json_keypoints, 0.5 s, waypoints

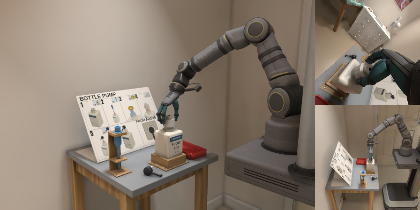R 455 149 985, 0 -1 -100, 9 100 -1, 55, tips 13 5 105, 18 73 105, 4 72 105. Base. Camera -284 938 1263, 70 -69 -20, -70 -71 0
{"arm": {"points": [455.9, 149.5, 1105.4, 452.1, 111.5, 985.7, 458.7, 185.8, 985.2], "thumb": [12.9, 5.3, 104.6], "index": [18.2, 72.5, 105.5], "middle": [3.6, 72.4, 105.4]}, "base": [0.0, 0.0, 0.000]}

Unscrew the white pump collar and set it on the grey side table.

{"arm": {"points": [457.1, 149.9, 1104.8, 423.8, 131.2, 985.1, 488.8, 167.8, 984.5], "thumb": [12.8, 5.3, 104.6], "index": [18.2, 72.7, 105.5], "middle": [3.6, 72.6, 105.5]}}
